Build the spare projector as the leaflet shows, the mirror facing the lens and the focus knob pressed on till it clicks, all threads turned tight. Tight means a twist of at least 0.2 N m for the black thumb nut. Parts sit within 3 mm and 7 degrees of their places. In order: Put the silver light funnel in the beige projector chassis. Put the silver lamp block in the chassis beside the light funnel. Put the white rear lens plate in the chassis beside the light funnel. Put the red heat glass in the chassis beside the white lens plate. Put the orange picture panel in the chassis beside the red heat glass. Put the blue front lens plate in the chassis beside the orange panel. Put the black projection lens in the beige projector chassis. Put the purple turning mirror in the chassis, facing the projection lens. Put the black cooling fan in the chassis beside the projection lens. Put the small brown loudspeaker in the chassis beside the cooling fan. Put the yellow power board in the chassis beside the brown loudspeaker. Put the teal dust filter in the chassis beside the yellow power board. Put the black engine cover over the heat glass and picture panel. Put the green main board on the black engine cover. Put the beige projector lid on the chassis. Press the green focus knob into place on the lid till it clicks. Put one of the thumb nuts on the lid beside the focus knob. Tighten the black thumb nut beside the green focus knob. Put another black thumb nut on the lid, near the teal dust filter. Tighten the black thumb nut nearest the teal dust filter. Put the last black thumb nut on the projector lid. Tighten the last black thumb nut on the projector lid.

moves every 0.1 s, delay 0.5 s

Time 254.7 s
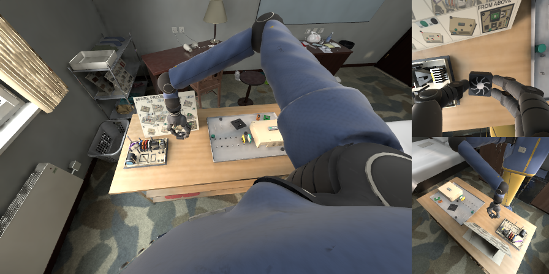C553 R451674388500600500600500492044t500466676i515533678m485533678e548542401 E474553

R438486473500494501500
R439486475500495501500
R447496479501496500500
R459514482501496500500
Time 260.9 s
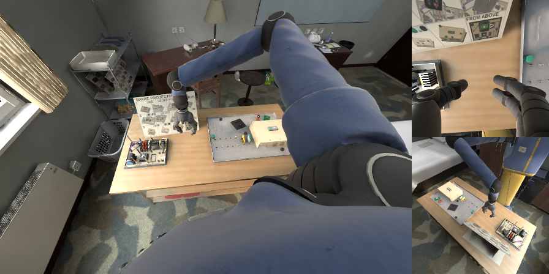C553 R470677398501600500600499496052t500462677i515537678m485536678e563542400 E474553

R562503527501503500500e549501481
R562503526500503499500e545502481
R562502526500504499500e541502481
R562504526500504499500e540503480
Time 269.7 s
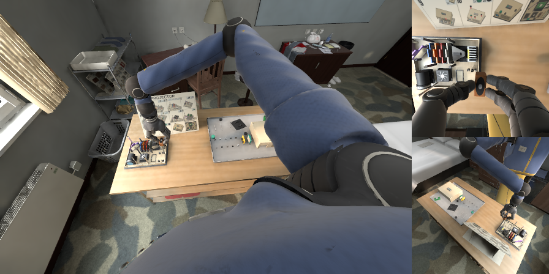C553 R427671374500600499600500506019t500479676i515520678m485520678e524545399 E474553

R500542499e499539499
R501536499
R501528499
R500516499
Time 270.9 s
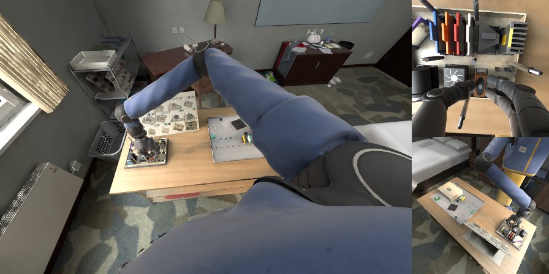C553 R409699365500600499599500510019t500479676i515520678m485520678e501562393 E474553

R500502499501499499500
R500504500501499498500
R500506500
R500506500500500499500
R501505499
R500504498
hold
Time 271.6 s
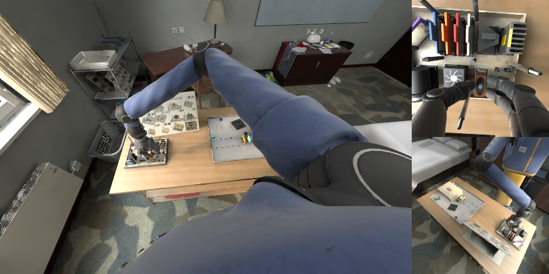C553 R409700365500600500599500511019t500479676i515520678m485520678e500563392 E474553

hold
hold
hold
hold
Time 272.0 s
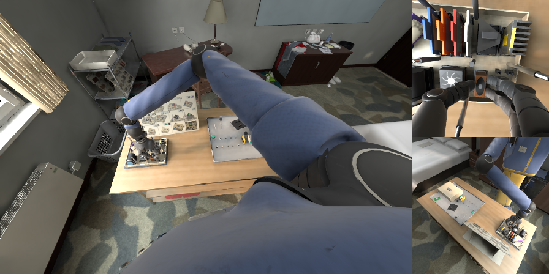C553 R410702366502600499599498511019t500479676i515520678m485520678e499564392 E474553

Rt500506498i500494498m500494498
Rt500499500i500499500m500499500
Rt500498500i500501500m500502500
Rt500498500i500503500m500503500
Rm500502500
hold
R500495499
R500489499
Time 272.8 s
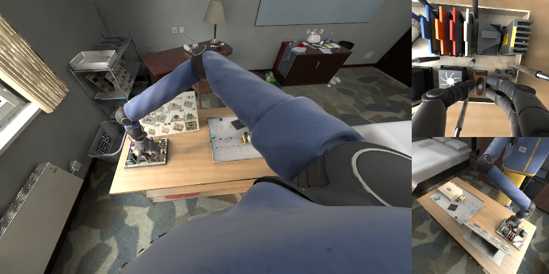C553 R410703366502600500599498511021t500477676i515521678m485521678e499564392 E474553

R500478499
R499465499m500502500
R504454500500503500500t500499500i500501500
R513448501500508500500t500499501
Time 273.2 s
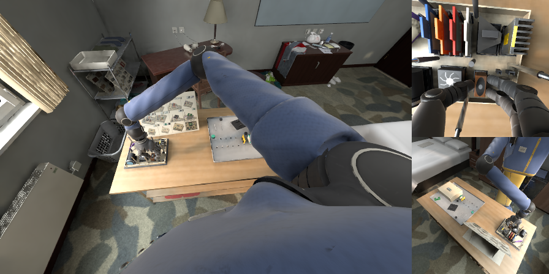C553 R410703366502600500599498511024t500476676i515523678m485522678e499564392 E474553

R530458506500516499500t500498501
R547476510500526499500e548490514
R560492513500534499500e559501515
R565499514500537500500e567506513
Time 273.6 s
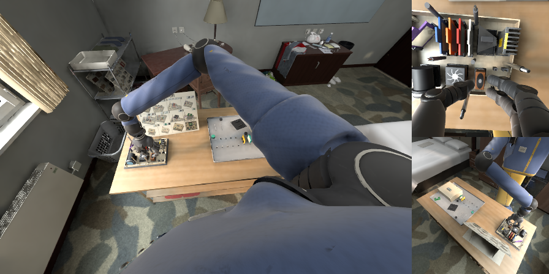C553 R410690366501600500600499510025t500476676i515523678m485524678e502556394 E474553

R566500515500538500500
R566501514500538499500
R566500514500538499500
R566500514501538499500e570504499
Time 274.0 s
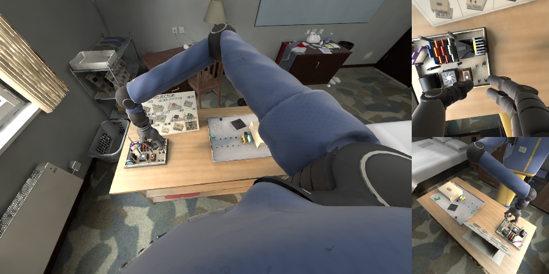C553 R428678370501600500597499476027t500474677i515524678m485524678e522550399 E474553

R566500513500538499500e570503494
R566500513500538499500e570502491
R565498515500538500500
R566502513500537499500
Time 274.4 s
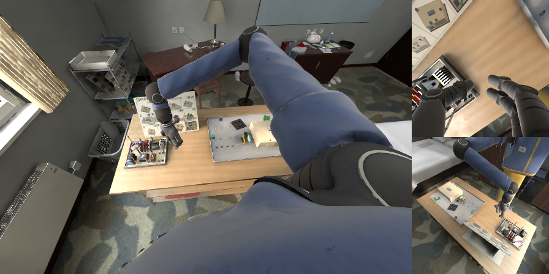C553 R451679375501600500575499434027t500474677i515524678m485524678e543553401 E474553

R566498515501537499500
R566500514501538499500e569501475
R566500514500538500500e567498471
R565500514500537500500
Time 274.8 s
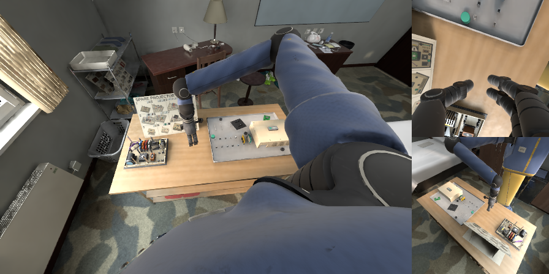C553 R479678381501600500529500404027t500474677i515524678m485524678e573552399 E474553

R566501513500537500500
R566498514501538499500e560501462
R566499514501538499500e554500461
R564500514500537500500e552498459
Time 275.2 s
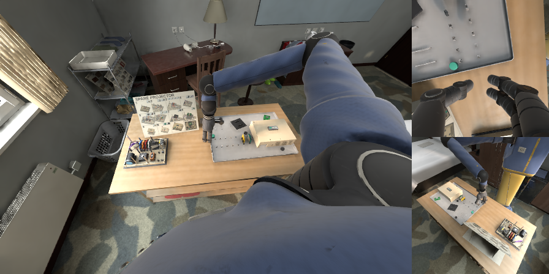C553 R506679388500600500474500403027t500474677i515524678m485524678e602555390 E474553

R562501513500535500500
R556499512501532500500
R546500510501527499500
R535505507500520499500
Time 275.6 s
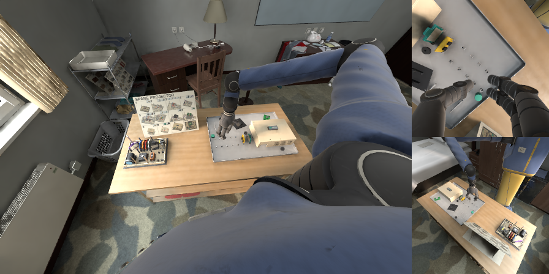C553 R537679395500600500423500436027t500474677i515524678m485524678e634555371 E474553

R521508504500513499500
R509509501
R502506500
R499502499501500500500
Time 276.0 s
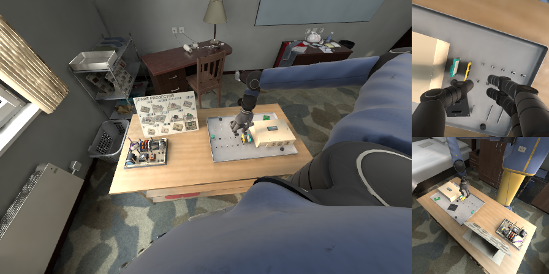C553 R561680400500600500403500477027t500474677i515524678m485524678e650555356 E474553

hold
hold
hold
hold
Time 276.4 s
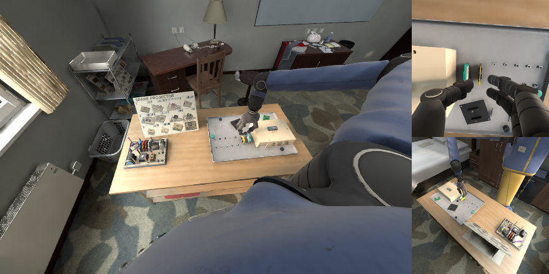C553 R567684401501600500401501489027t500474677i515524678m485524678e653556354 E474553

hold
hold
hold
hold
R499503498t500505500i500496500m500495500
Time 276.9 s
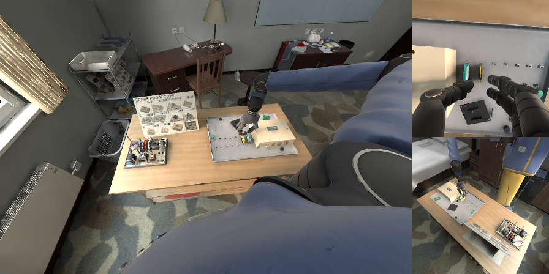C553 R566684401500600500401500489027t500474677i515524678m485524678e653556353 E474553

R500509497
R501517495t500505500i500496500m500495500
R502522494499501500500t500501500i500500501m500499500e499504502
R501521496t500504498i500497499m500497499e497502504
R500517498t500501500i500497500m500499500
R499512499t500504499i500497499m500497499
R500507498t500508498i500495498m500494498
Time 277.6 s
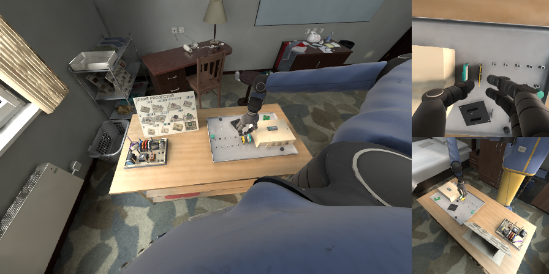C553 R567687401500600500401501489020t500478677i515521678m485521678e652557354 E474553

R500502499t500499500i500501500m500501500
Rt500497501i500500501m500501501
hold
hold
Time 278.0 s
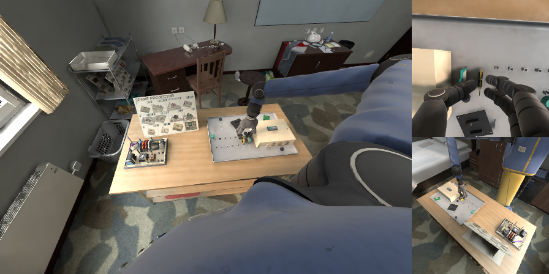C553 R567695400500600499401500490015t500481676i515519678m485518678e650558356 E474553

hold
Rt500503500i500496500m500496500
Rt500504500i500495500m500495500
Rt500504500i500495500m500495500
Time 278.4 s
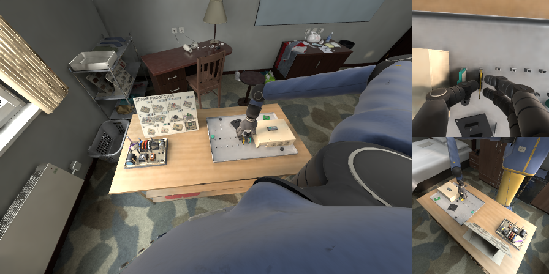C553 R567698400500600499401500490014t500482676i515518678m485517678e650559356 E474553

Rt500504500i500495500m500495500
Rt500504500i500495500m500495500
Rt500504500i500495500m500495500
Rt500504500i500495500m500495500
Rt500501500i500499500m500499500
Rt500504498i500497498m500497498
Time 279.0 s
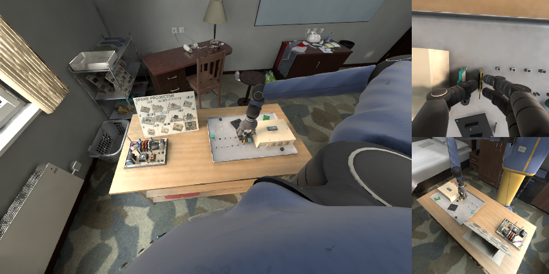C553 R567698400500600499401500490007t500484676i515514678m485514678e650559356 E474553

Rt500508496i500494497m500494497
R500498498t500511495i500491496m500491496
R499492498
R499484498
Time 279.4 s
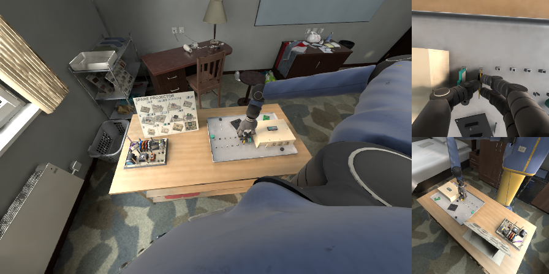C553 R567698400500600499401500490000t500487677i515509679m485509679e650559356 E474553

R496477498t500510495
R490474497
R475479493500500500500
R459486490
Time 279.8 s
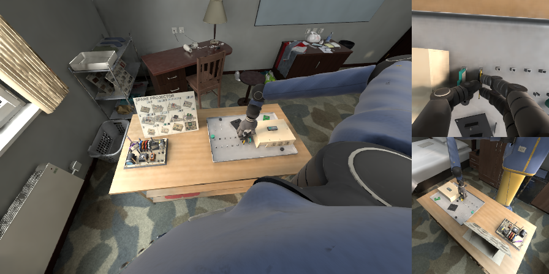C553 R567697400500600499401500490000t500489676i515508678m485508678e650559356 E474553

R443490487500500500500e468501532
R435490485e461500537
R432489483500500501500e454500538
R432490482e451501537
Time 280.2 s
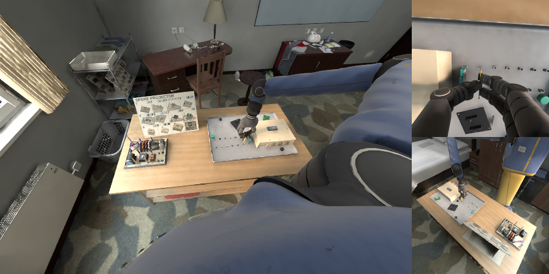C553 R564689399500600500401500490000t500489676i515508678m485508678e650557356 E474553

R432489483
R432489483
R433489483e442502532
R432489483499500501500e441500529
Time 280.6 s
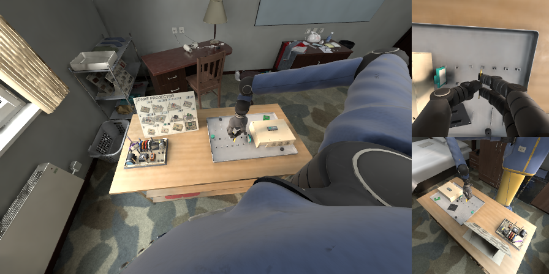C553 R544685395500600500401500490000t500489676i515508678m485508678e639557367 E474553

R432489483e439500526
R432489483e438500523
R432489483500500501500e438503519
R432489483e437501516
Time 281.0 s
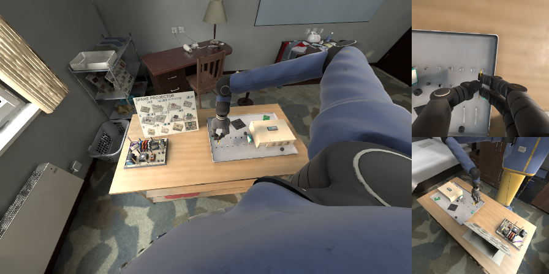C553 R513681388499600500401499490000t500489676i515508678m485508678e610557386 E474553

R433489483500500501500e434501512
R433490483e435500509
R433488483500500502500e433485506
R435491483e433482503
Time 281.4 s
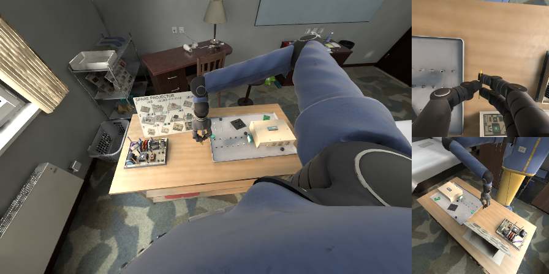C553 R485676381499600499401499490000t500489676i515508678m485508678e583557397 E474553

R435488484
R435490483
R441499484
R449509487
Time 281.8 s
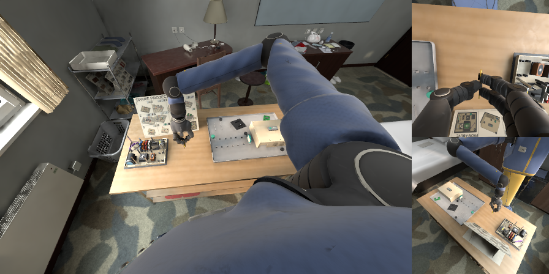C553 R461674376498600499400498490000t500489676i515508678m485508678e562557401 E474553

R468526492e460494493
R484537496
R495538499
R501535498
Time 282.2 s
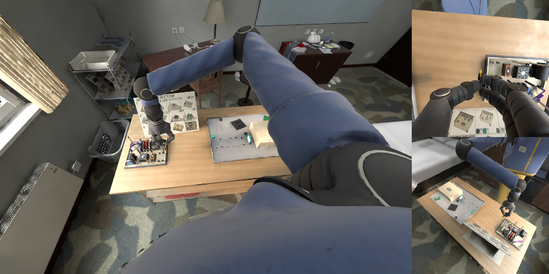C553 R434670370497600499401497490000t500489676i515508678m485508678e534552401 E474553

R502524500
R501515499e499511499
R499506499e501504500
R499501498e500500500
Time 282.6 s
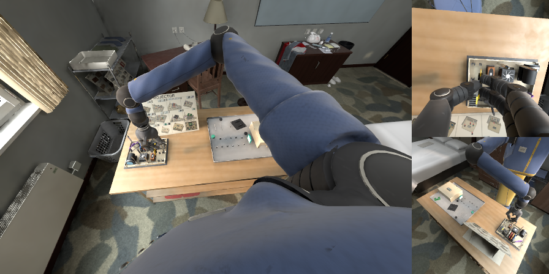C553 R419679367497600499401497490000t500489676i515508678m485508678e516552398 E474553

Re501502500
hold
hold
hold
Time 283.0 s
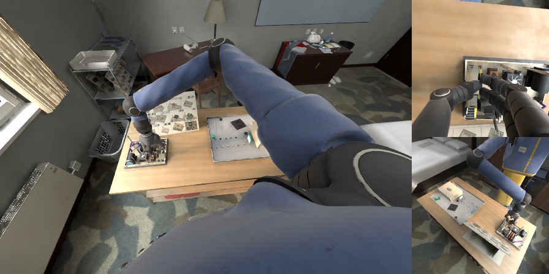C553 R419691366497600499401497490000t500489676i515508678m485508678e515561397 E474553

hold
hold
hold
R500499499
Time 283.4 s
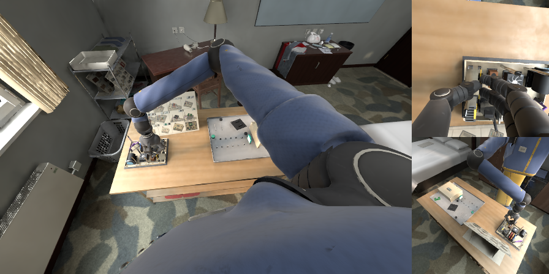C553 R419692366497600499401497490000t500489676i515508678m485508678e515561397 E474553

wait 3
R500499499500500499500
R500500499500500498500
R499500499500500498500
R499500499501500498500
R499500500501500497500
R499501500500500497500
R499501500500500497500
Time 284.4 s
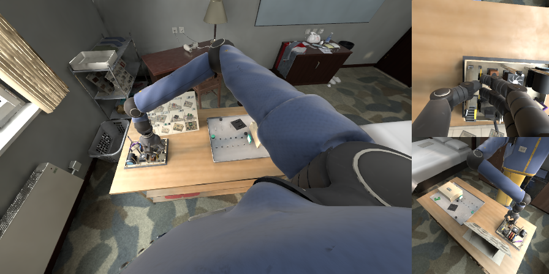C553 R419692366497600499401497490000t500489676i515508678m485508678e515561397 E474553

R500501500500500497500
R500503499
R500506499
R500507499
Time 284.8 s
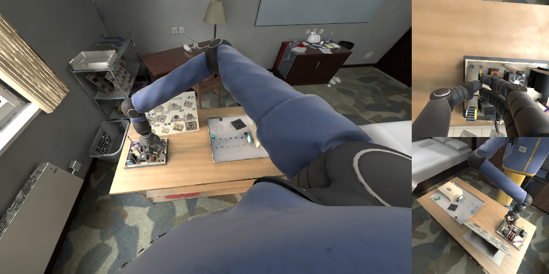C553 R419692367501600499400501490000t500489676i515508678m485508678e511561396 E474553

R500507500
R500506500t500509496i500490495
hold
hold
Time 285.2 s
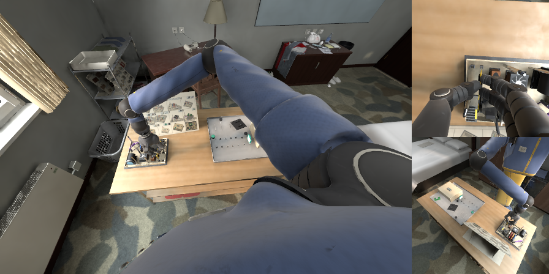C553 R419693367504600499401503490000t500489676i515508678m485508677e509561396 E474553

hold
hold
R500499500
R500496500
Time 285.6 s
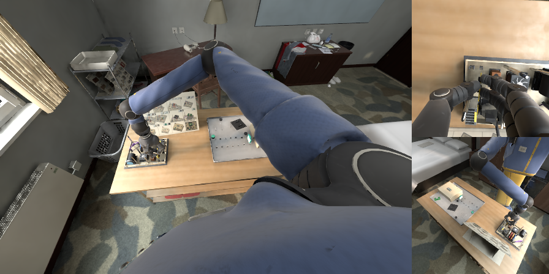C553 R419694367504600499401504490000t500489675i515509678m485508677e509562396 E474553

R500494500
R500493499
R500494498
hold
hold
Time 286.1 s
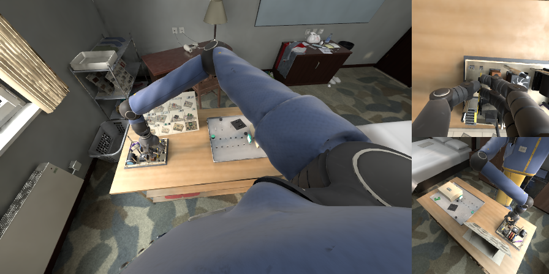C553 R419694367504600499401503490000t500489675i515508678m485508677e509562396 E474553

Rt500509497i500492497m500491496
hold
hold
hold
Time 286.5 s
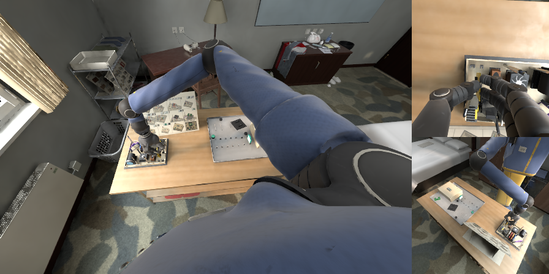C553 R419692367504600499401504490000t500489675i515507677m485508678e509561395 E474553

hold
R500498499498500501500
R500498499497500502500
R501498499497500502500
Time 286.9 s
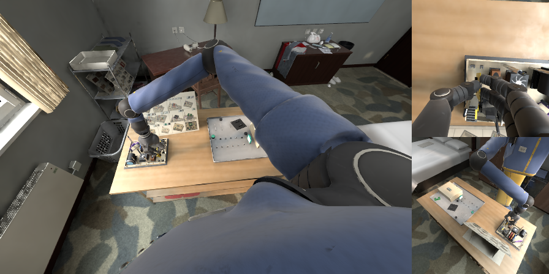C553 R419692367504600499401504490000t500489676i515507677m485508678e509561396 E474553

R500498499497500502500e508501502
R500498499497500503500
R500498499498500503500
R500499498497500502500
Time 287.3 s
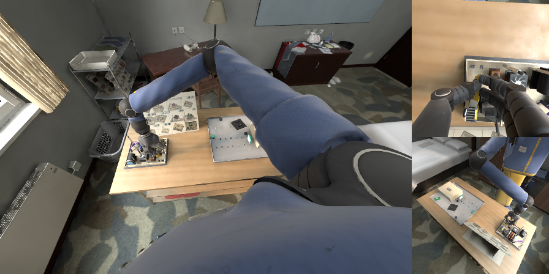C553 R419692367503600497401503490000t500490675i515505677m485507677e510561396 E474553

R499498499497500502500
R500498499497500502500
R501498499497500502500
R500498499497500502500
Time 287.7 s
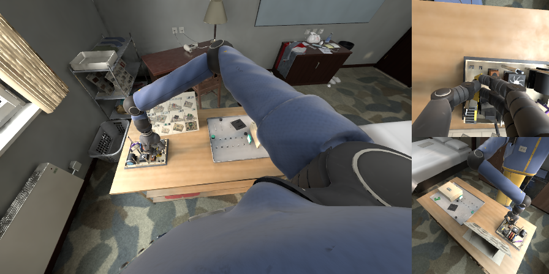C553 R419692367499600493401498490000t500490675i515505677m485507677e516562397 E474553

R500498499497500503500
R500498499497500503500
R500498499497500502500t500509496i500495498
R500498499497500502500
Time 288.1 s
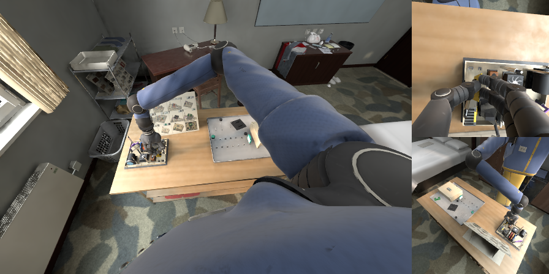C553 R419692367496599489401495490000t500490675i515505677m485507677e518563398 E474553

R500498499498500502500
R500498499498500502500
R500498499497501503500
R500498499497501503500
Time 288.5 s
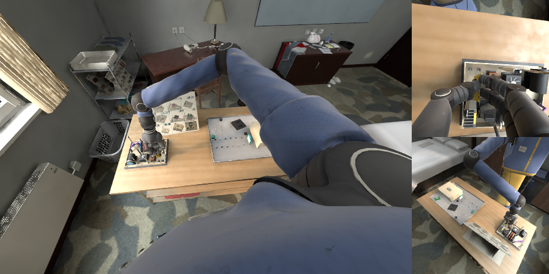C553 R419692367493598484401491490000t500490675i515505677m485507677e523565398 E474553

R501499498497500502500
R500498499497500502500
R500498499497500502500
R500498499497500502500
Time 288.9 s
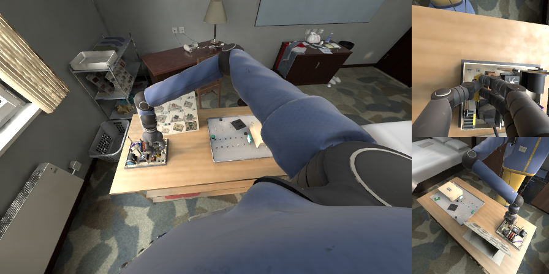C553 R419691367490598481401488491000t500490675i515505677m485507677e526565399 E474553

R500498498497500502500
R500498499497500502500
R500498499498500502500
R500499499498500502500
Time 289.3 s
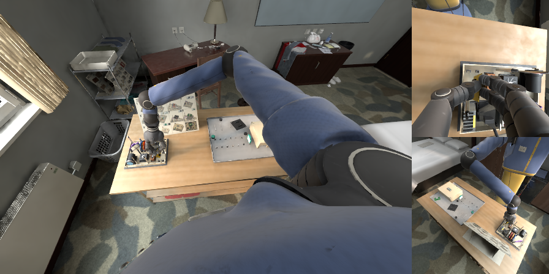C553 R419691367486596476402484492000t500490675i515505677m485507677e531568399 E474553

hold
hold
hold
hold
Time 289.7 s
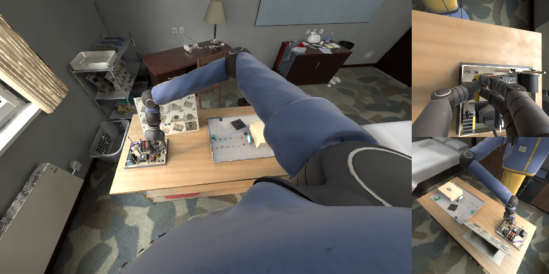C553 R419691367484595473402481493000t500490675i515505677m485507677e533569399 E474553

hold
hold
hold
hold
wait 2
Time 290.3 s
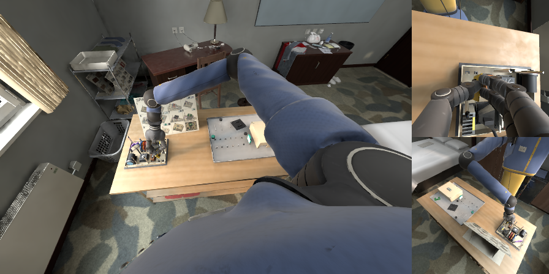C553 R419691367483594472402480493000t500490675i515505677m485507677e535570400 E474553

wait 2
R500499499499499501500
R500499499497498502500
R500499500496497503500i500496498m500491496
R500498500496497503500
R500498501496497503500
R500499500495497504500e506502501
R500499500495497504500
R501499500495496504500
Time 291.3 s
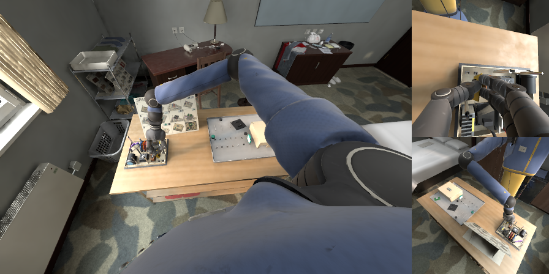C553 R419691367481593468403477491000t500490675i515505677m485507677e537571400 E474553

R500498500495496504500
R501500499495497504500
R500499499495497504500
R500499499495497504500
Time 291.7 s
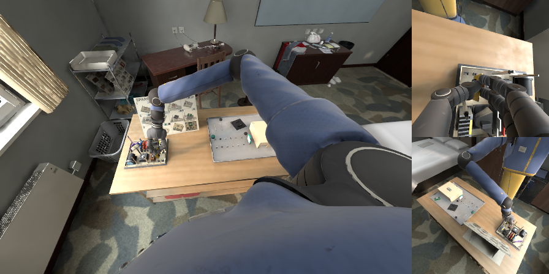C553 R420690367478589461405472488000t500490675i515506677m485507677e539570400 E474553

R500499500495497504500
R501500500496497504500
R501500500497498503500
R500499499497499502500
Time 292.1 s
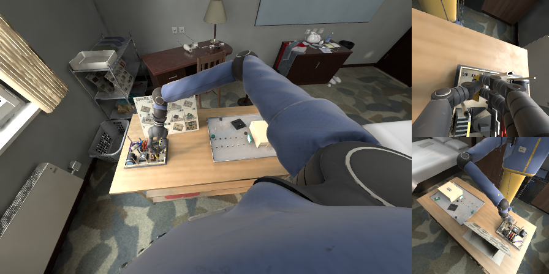C553 R420690367475585454407465486000t500490675i515506677m485507677e542573400 E474553

R499499499498499501500
hold
hold
hold
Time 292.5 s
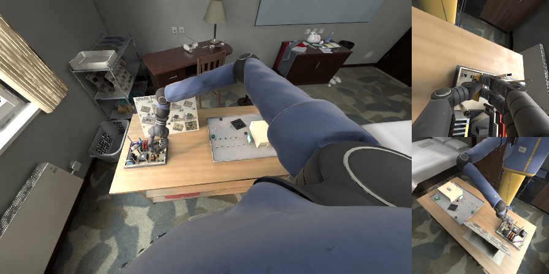C553 R420690367473581448410460484000t500490675i515506677m485507677e543574399 E474553

hold
hold
hold
R500499499500499501500
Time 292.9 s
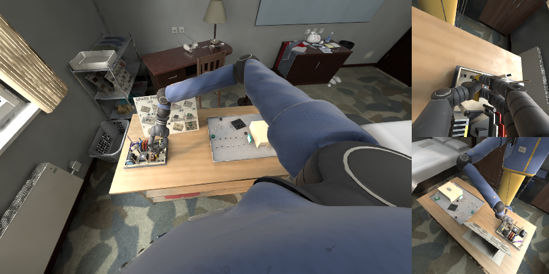C553 R420690367472579446410458485000t500490675i515506677m485507677e544575399 E474553

R500500499500498502500
R500502499
R500503498500499502500
R500504498
R500504499
R500503499
R500502498
